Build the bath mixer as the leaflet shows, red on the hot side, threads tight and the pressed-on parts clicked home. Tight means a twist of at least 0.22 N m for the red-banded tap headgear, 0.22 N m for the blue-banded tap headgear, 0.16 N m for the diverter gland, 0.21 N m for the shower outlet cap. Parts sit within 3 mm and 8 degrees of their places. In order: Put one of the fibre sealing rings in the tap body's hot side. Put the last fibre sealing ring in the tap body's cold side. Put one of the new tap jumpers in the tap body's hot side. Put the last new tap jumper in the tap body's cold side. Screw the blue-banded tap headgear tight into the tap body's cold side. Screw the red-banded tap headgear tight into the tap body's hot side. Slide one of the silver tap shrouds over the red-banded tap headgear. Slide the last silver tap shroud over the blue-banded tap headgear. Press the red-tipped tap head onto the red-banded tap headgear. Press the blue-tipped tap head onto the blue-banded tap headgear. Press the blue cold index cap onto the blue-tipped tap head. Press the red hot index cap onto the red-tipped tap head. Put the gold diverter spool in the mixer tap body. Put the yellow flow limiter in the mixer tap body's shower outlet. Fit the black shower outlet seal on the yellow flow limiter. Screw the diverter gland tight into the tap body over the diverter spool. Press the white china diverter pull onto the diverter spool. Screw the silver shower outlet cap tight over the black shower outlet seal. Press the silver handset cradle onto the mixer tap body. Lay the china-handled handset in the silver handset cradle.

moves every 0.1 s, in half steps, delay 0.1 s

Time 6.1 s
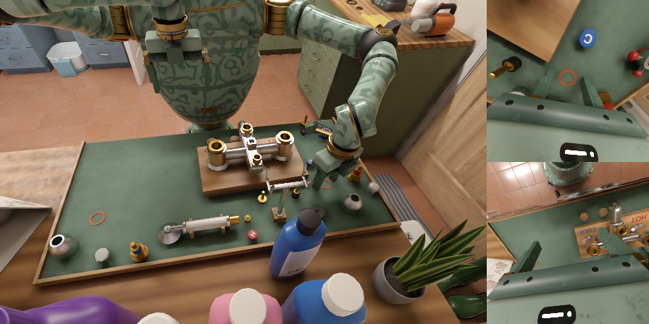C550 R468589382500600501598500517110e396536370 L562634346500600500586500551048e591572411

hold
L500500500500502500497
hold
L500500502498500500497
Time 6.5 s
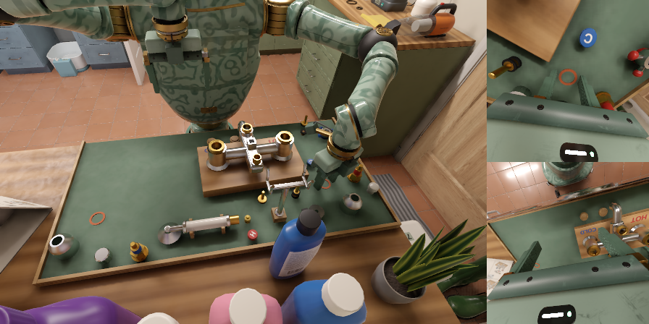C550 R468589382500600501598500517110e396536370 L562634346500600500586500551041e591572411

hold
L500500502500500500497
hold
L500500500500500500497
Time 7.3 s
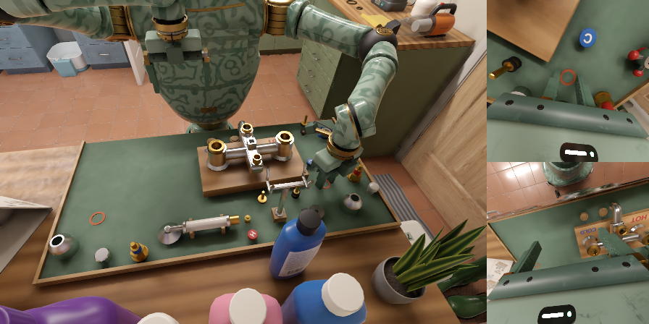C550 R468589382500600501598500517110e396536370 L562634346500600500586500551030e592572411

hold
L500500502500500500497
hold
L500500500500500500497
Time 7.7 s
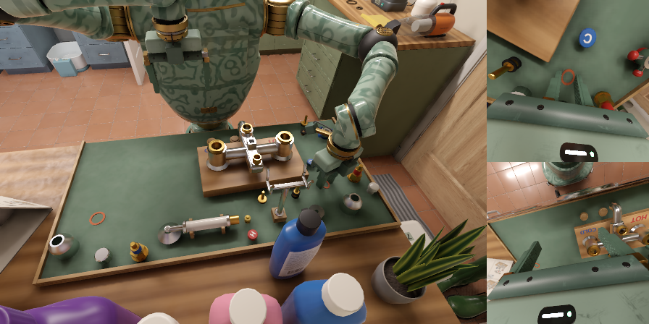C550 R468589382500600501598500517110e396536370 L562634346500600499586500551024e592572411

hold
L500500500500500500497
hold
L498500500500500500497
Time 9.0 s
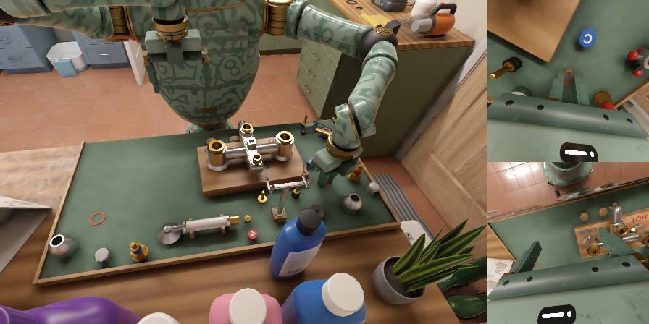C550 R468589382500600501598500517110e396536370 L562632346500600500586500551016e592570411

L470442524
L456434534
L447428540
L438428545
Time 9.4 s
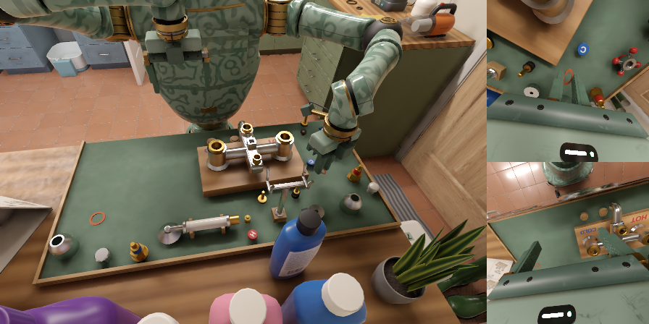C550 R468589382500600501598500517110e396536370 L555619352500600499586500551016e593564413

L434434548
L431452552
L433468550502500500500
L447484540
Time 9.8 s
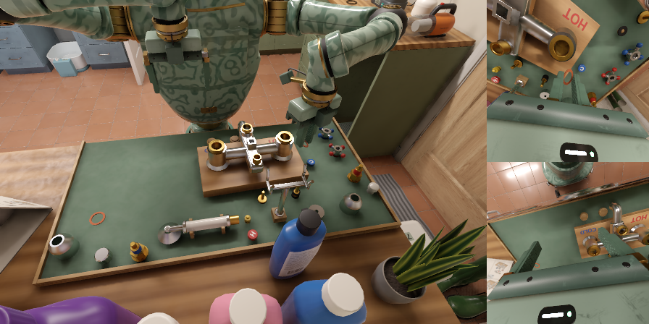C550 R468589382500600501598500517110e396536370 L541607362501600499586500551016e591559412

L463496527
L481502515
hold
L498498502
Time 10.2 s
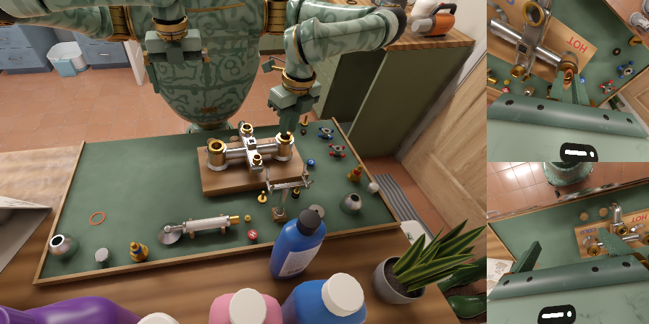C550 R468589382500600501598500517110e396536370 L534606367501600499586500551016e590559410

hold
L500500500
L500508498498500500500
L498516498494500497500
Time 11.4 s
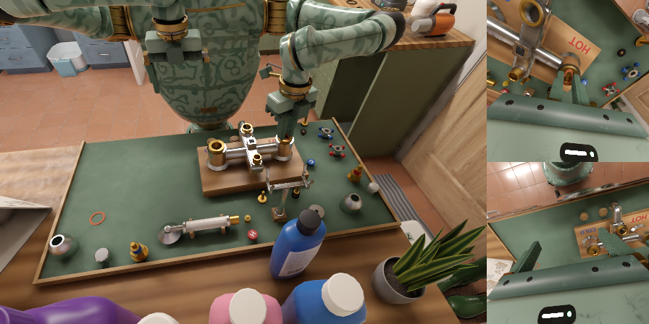C550 R468589382500600501598500517110e396536370 L534610366502600497586500551030e590560410

hold
hold
L500498500
hold
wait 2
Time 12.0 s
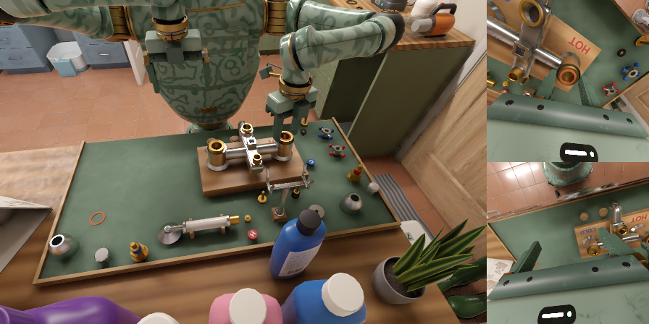C550 R468589382500600501598500517110e396536370 L534610366502600497586500551043e590561410

L500494502502496500500
L498490502506486503500
L498492502506466503500
L500496502502446502500
L502498502500434500500
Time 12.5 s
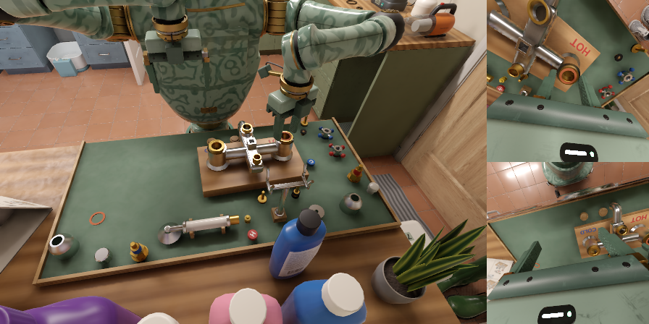C550 R468589382500600501598500517110e396536370 L533609366500600500575500566043e590562409

L500498500500428500500
L500500500500436500500
L500502502500448500500
L500504502500468498500
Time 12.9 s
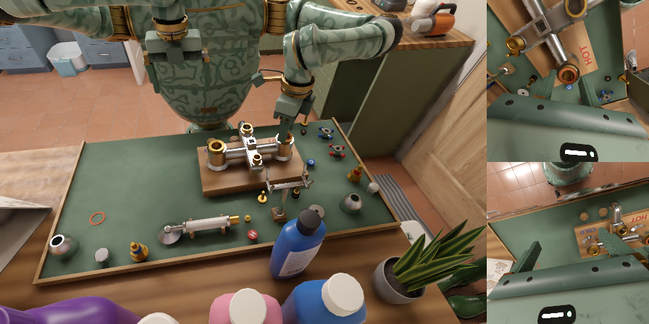C550 R468589382500600501598500517110e396536370 L534609366500600500531500595043e590564409

L500506500500484498500
L500506500
hold
hold
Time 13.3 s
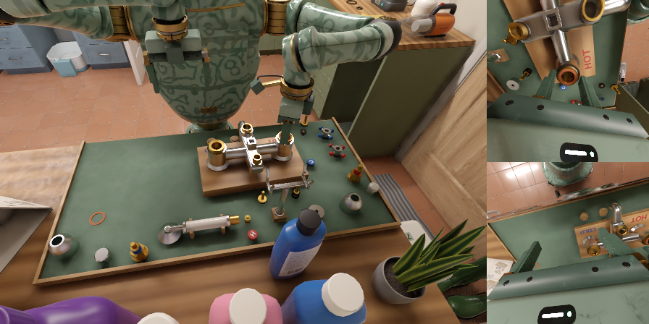C550 R468589382500600501598500517110e396536370 L534610366500600500524500597043e590565409

L500498502500500500490
hold
hold
hold
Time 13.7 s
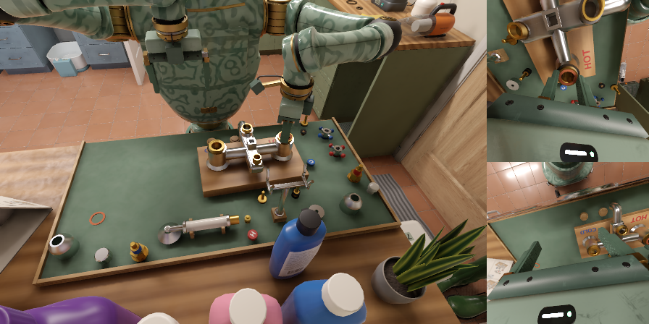C550 R468589382500600501598500517110e396536370 L534610366500600500524500597033e590565409

L500500500500500500510
hold
hold
L500498502
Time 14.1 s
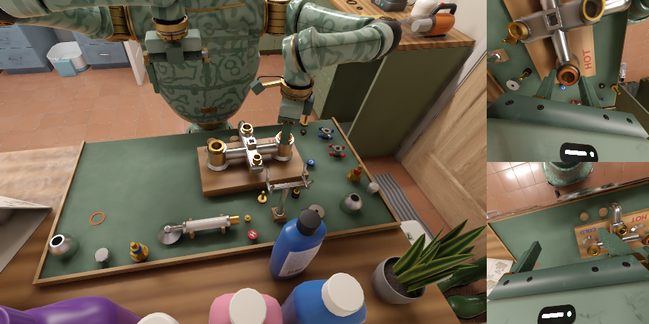C550 R468589382500600501598500517110e396536370 L534610366500600500524500597043e590565409

hold
hold
hold
R492504489500502500460 L502488500
R480512473500504500460 L509476497
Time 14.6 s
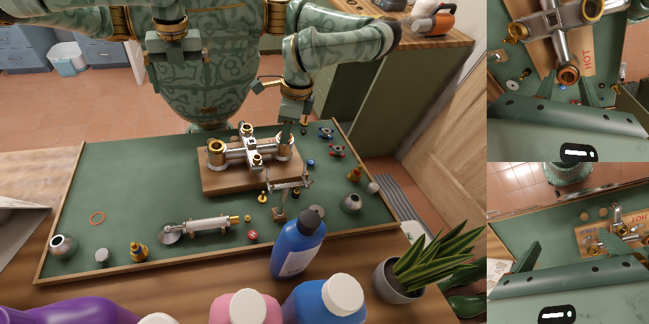C550 R467590380500600501599500516080e395537370 L534608366500600500524500597043e590564409

R463520452500508500460 L528468488
R451526436500510500481 L552466478
R447532427500512500500 L571462473
R445536423500512500500 L582456468
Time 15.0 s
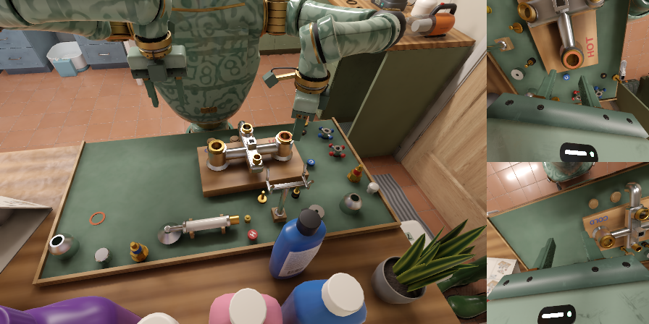C550 R456596366500600501600500509050e385541371 L546601361500600501524500597043e592559413

R443540422498512500500 L582456468498500500500
R441542422498514502500 L575460471
R443544422498514502500 L558468479
R443546422500512500500 L539478486
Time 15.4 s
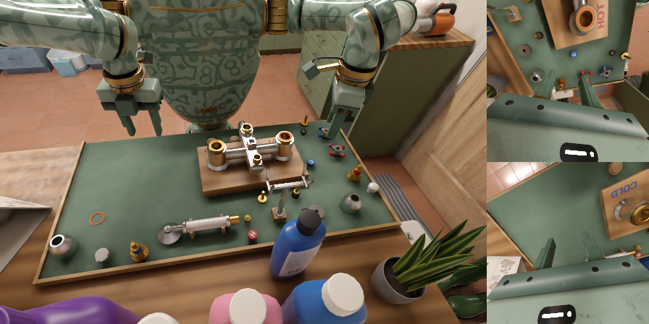C550 R445604351500600501600500500050e376547373 L560594356499600500524500597043e594554417

R443550422500512500500 L517488493
R445550423498512500500
R445550423498512500500
R445546423498512500500
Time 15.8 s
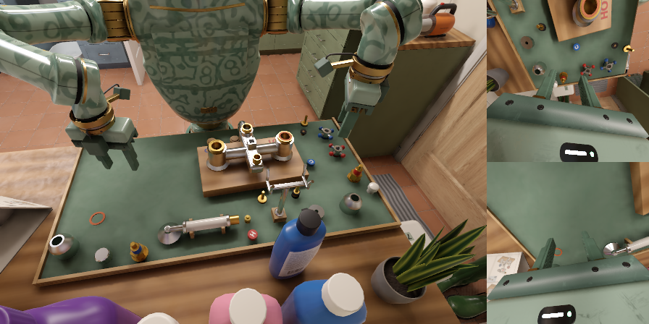C550 R433615334500600501600500492050e372554373 L562592355500600500524500597043e594553417

R447542425498512502500
R450538431498512502500
R462528446498508500500
R475518464498506500500
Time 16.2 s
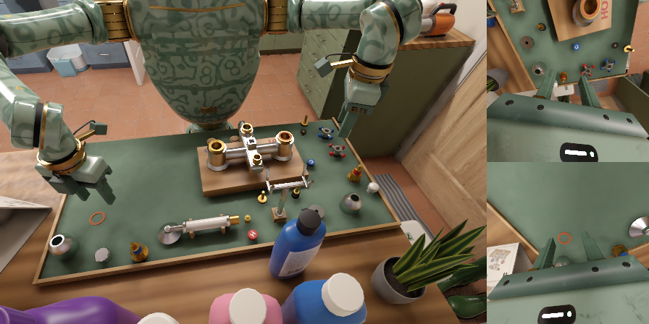C550 R423624320500600501599500484050e373559372 L562592355500600500524500597043e594553417

R489510482
hold
hold
hold
hold
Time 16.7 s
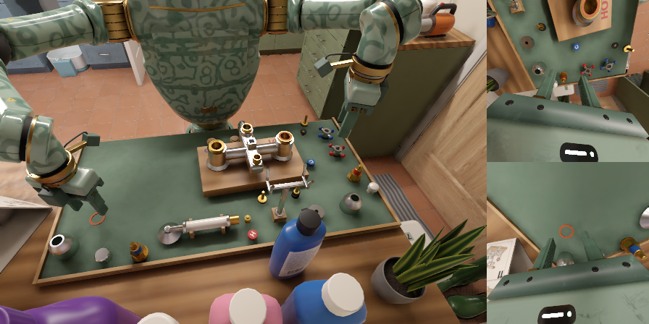C550 R421625317500600500598500482050e373560372 L562592355500600500524500597043e594553417

hold
R500498502
R500496502
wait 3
R500512500
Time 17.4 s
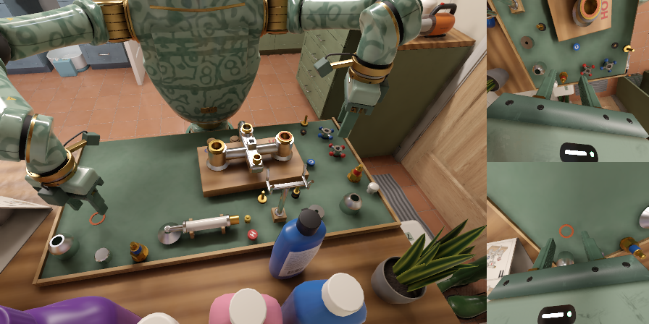C550 R421625317500600500598500482050e373559372 L562592355500600500524500597043e594553417

R498526500
R496538499
R494542499
R496534501
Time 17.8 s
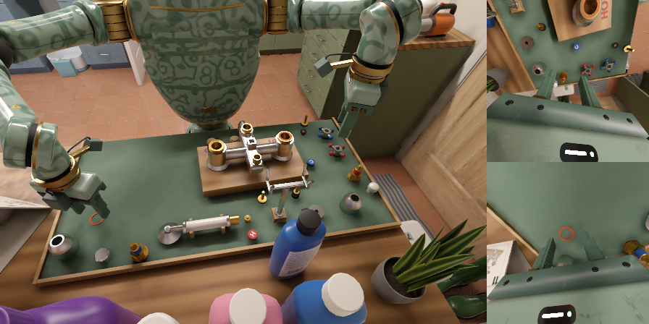C550 R421632317500600500598500482050e373563371 L562592355500600500524500597043e594553417

R498522502
R500510502
hold
R500500500
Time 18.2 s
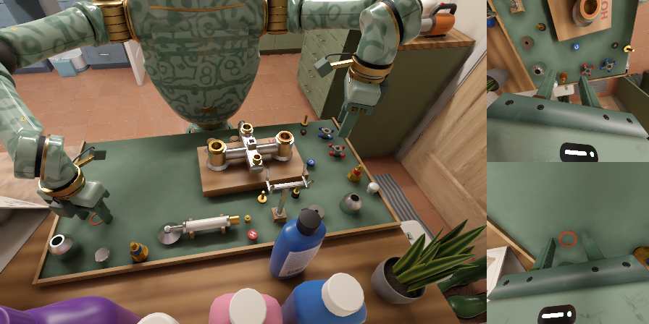C550 R420635317500600500598500482050e373565371 L562592355500600500524500597043e594553417

R500500500500500500497
hold
R500500500500500500497
hold
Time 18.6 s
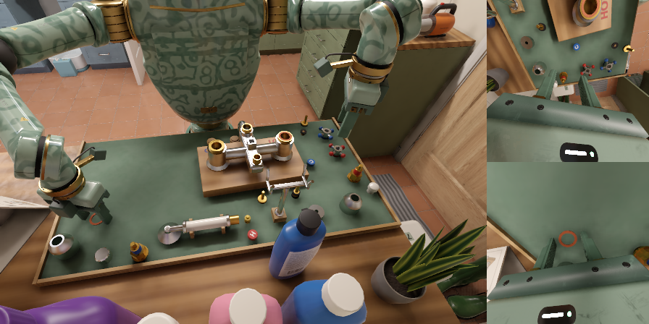C550 R420635317500600500598500482044e373565371 L562592355500600500524500597043e594553417

R500500502500500500497
hold
R500500502500500500497
hold
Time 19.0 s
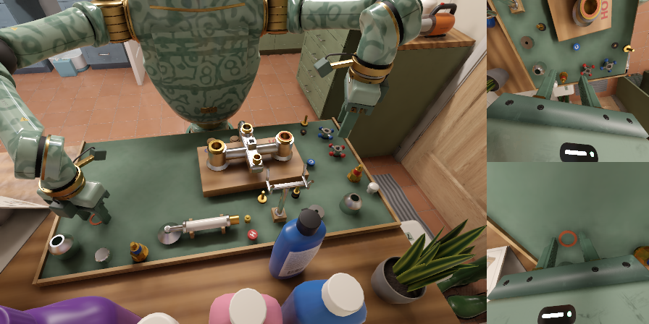C550 R420636317499600500598501482038e373565371 L562592355500600500524500597043e594553417

R500500500500500500497
hold
R500500500500500498497
hold
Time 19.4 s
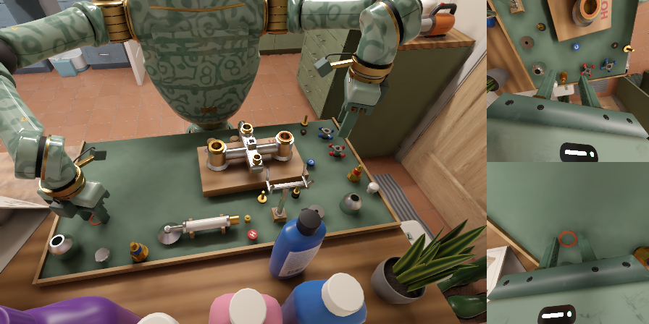C550 R420636317500600500598500482033e373565371 L562592355500600500524500597043e594553417

R500500502500500500497
hold
R502500500498500500497
hold
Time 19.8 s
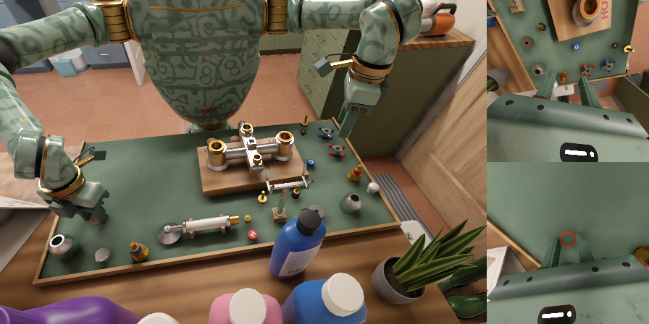C550 R420636317500600500598500482028e373565371 L562592355500600500524500597043e594553417

R500500500500500500497
hold
R500500502500500500497
hold
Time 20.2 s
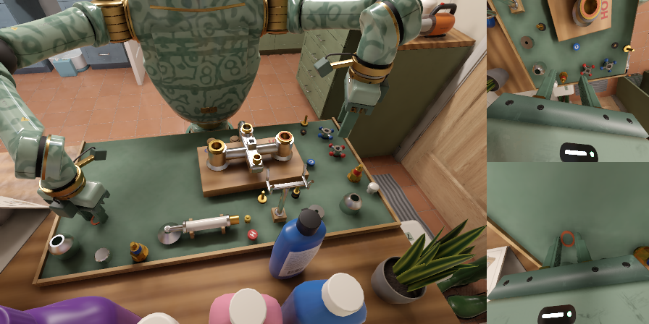C550 R420636317500600500598500482022e373565371 L562592355500600500524500597043e594553417

R500500500500500500497
hold
R500500500500500500497
R500492502
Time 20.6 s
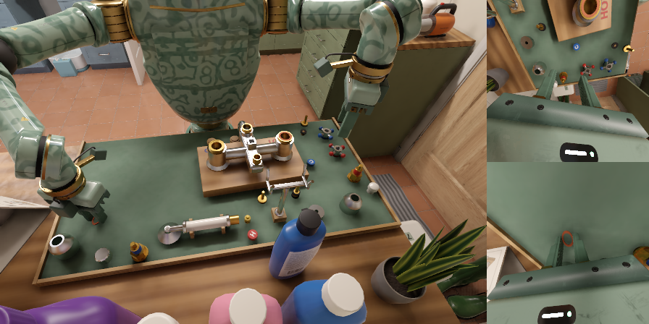C550 R420635317500600500598500482018e373565371 L562592355500600500524500597043e594553417

R502480502500500500497
R513470508
R533466521
R556464533
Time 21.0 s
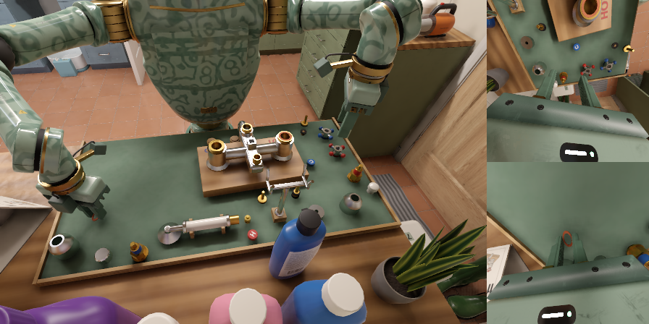C550 R424630319500600500598500482017e374562371 L562592355500600500524500597043e594553417

R576464544
R587462550
R589460552
R589460552
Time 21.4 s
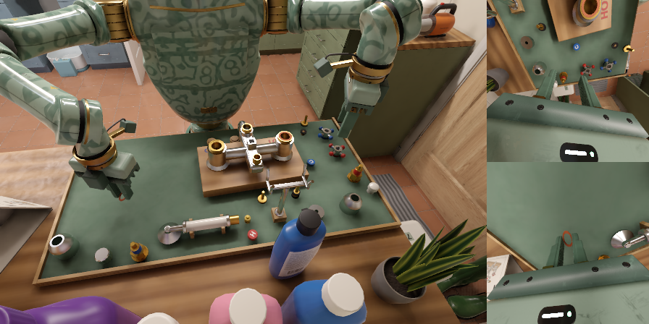C550 R442622329500600500598500482017e380557368 L562592355500600500524500597043e594553417

R589460552
R591462553
R591460551
R589462550
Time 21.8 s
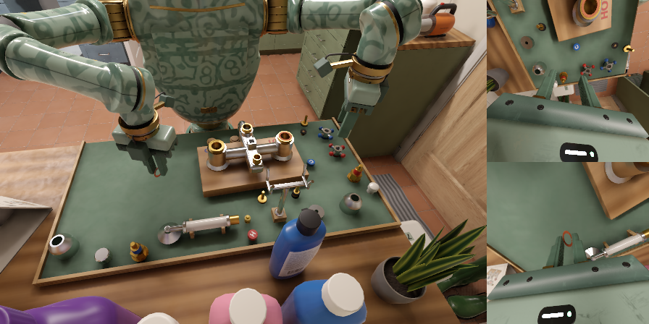C550 R461614340500600500598500482017e393552365 L562592355500600500524500597043e594553417

R591468553
R591474553
R589482550
R574488542500498500500
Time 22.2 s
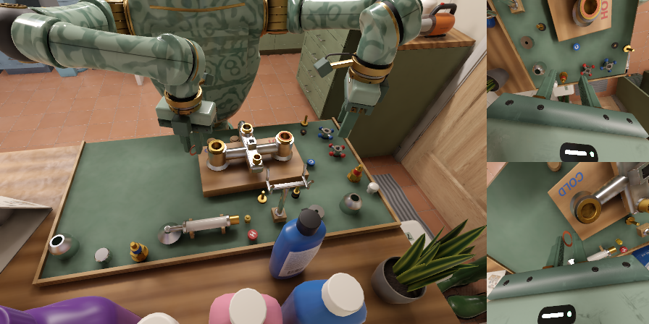C550 R481608351500600500598500482017e409549364 L562592355500600500524500597043e594553417

R554494531
R531496519
hold
hold
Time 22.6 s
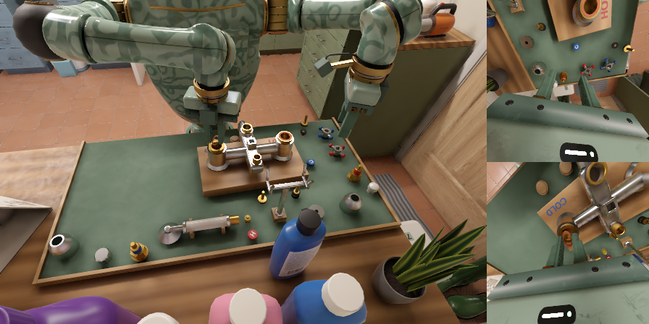C550 R489607356499600500598501483017e417548364 L562592355500600500524500597043e594553417

hold
R500500502
R500506502
R500514502
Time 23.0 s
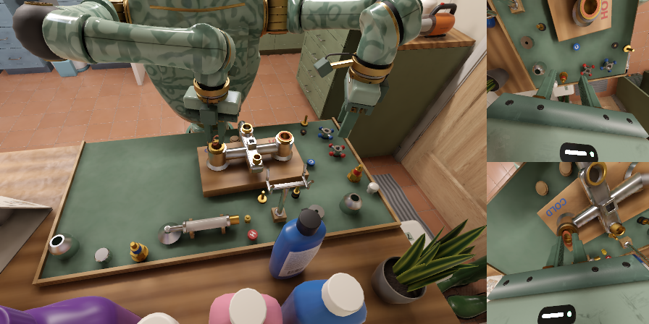C550 R489608356500600500599500483017e417549364 L562592355500600500524500597043e594553417

R500518500
R500518500
R500512500
hold
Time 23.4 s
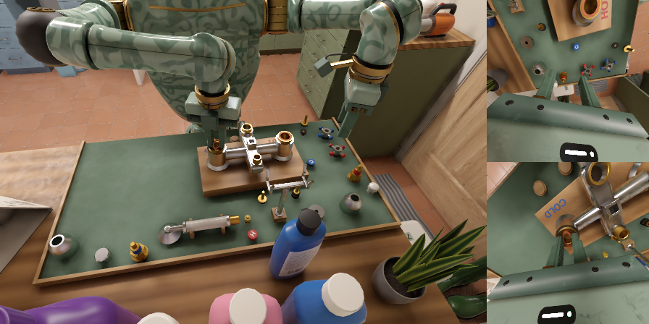C550 R489611356500600500599500483017e417551363 L562592355500600500524500597043e594553417

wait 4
R498502500
hold
hold
hold
R498502500500500500526
hold
hold
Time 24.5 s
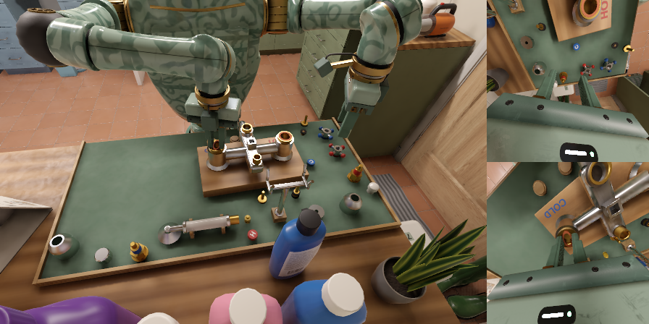C550 R489611356500600500599500483043e417551363 L562592355500600500524500597043e594553417

L500498500
R500498502
hold
hold
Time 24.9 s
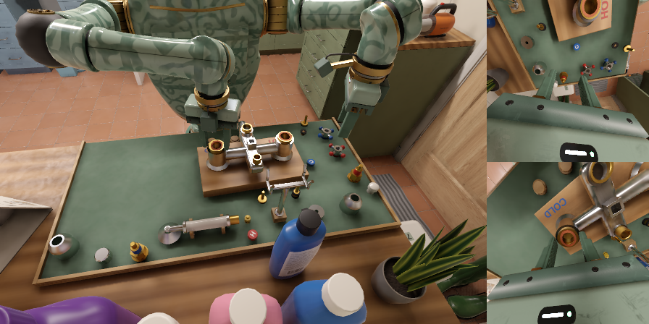C550 R489612356500600500599500483043e417551363 L562592355500600500524500597043e594553417

hold
R496488497 L498506514500502500480
R494480489 L497516530502504502500
R481480467 L496526550501504504500e527530533
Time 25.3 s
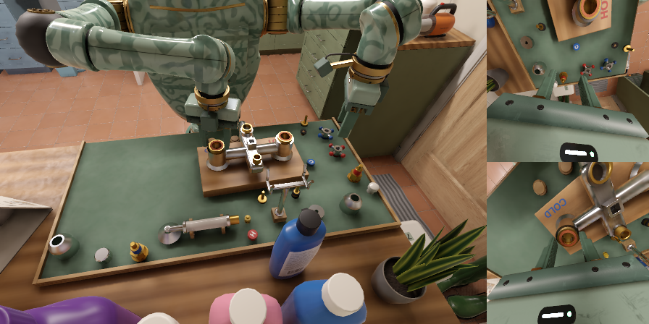C550 R489610355500600500599500483043e416550363 L562594358499600500526500597023e595554419

R468486444 L495532568501506506500
R457488423 L494538580503508507500
R449486409 L493540586503508507500
R447488409 L492542590503508507500
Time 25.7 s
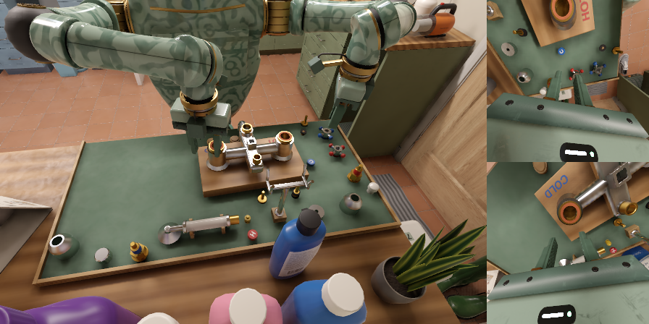C550 R482607341500600501599500483043e411549364 L561601371496600501530500595023e603562431

R453488414 L492542590503510507500
R464490434 L492542590505510509500
R475494456498500500500 L494542588505508509500
R487498478 L493540584505508507500
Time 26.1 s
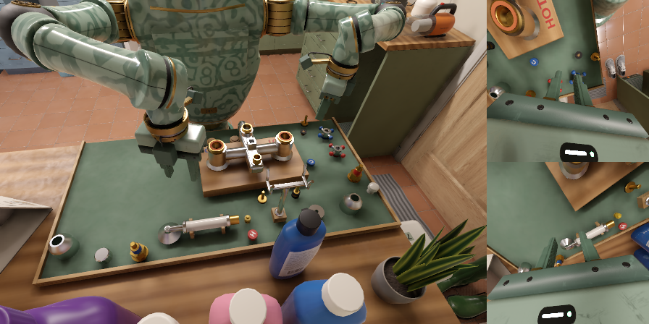C550 R472605325500600501599500483043e410549364 L559610390491600503537500593023e608567446

L494536576503508505500
L495526556503506505500
L496518538
R500498500 L497510518
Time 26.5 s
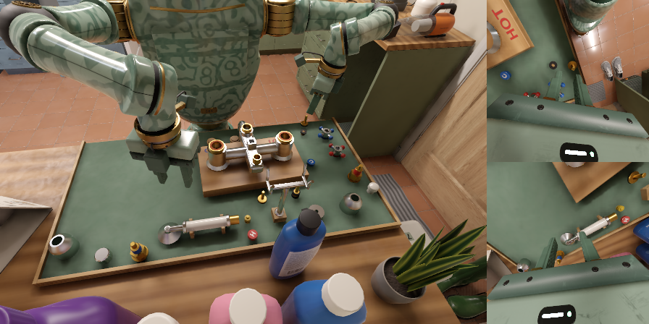C550 R471605323500600500599500483043e410549364 L558617404488599505541500591023e609570458

L499502506
hold
hold
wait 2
L498512502
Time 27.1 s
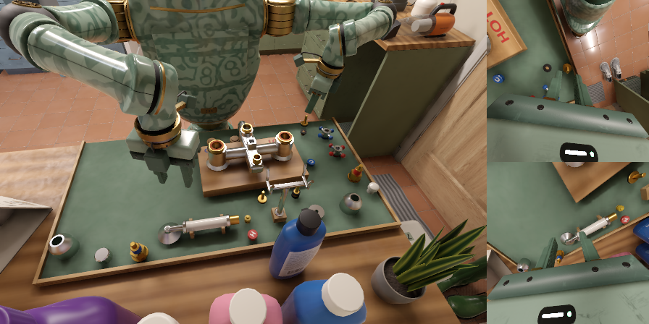C550 R471605323500600500599500483043e410549364 L558618406488599506541500591023e609570458

L498526502500500502500
L498534502
L500536502
L498532502
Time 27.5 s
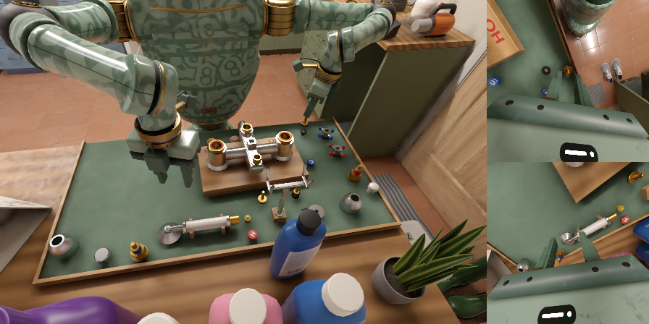C550 R471605323500600500599500483043e410549364 L557625406487599506541500591023e609571459

L498522502
L500510502
hold
hold
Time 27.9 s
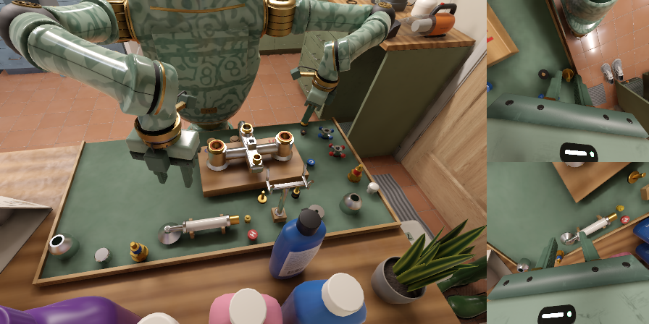C550 R471605323500600500599500483043e410549364 L557628406487599506541500591023e609572459

L500498500500500500476
hold
hold
hold
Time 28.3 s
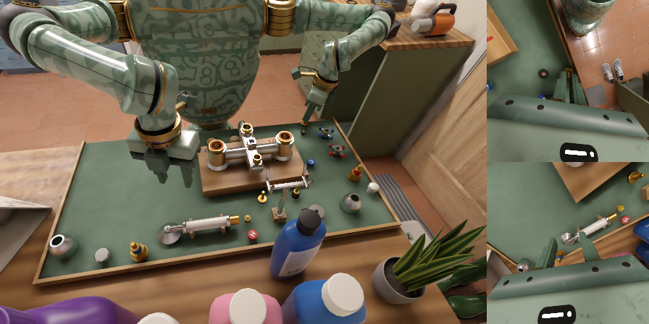C550 R471605323500600500599500483043e410549364 L557628406487599506541500591007e609572459

hold
hold
L498486500
L496472497
L488462484
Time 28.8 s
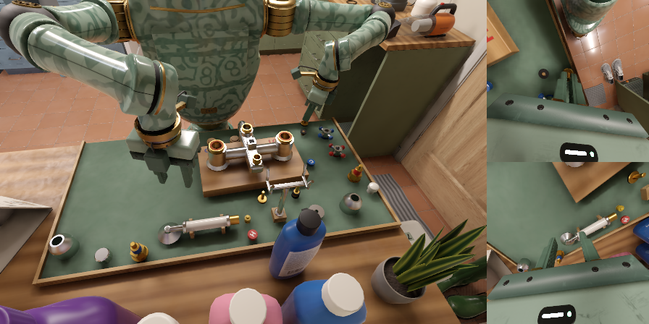C550 R471605323500600500599500483043e410549364 L557625406487599506541500591007e609571458

L479458466
L468452446
L460446433e484478408
L456444428
